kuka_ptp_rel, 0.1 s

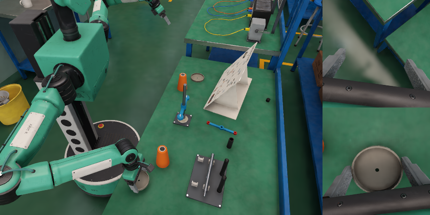R joints 92 90 -111 127 -110 68 51, 416 -453 39, 17 -3 -98, -18 -98 0, 91. L joints 73 107 -57 123 -100 81 48, 416 597 292, 44 27 -86, 50 -87 -2, 110. Torso joints 513. Base. Camera 580 -874 921, -10 70 -71, 99 12 -2

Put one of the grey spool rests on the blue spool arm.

R: PTP_REL {A1 1.11, A2 -0.93, A3 1.85, A4 0.71, A5 1.91, A6 2.32, A7 -0.47}
R: GRIP(80.6)
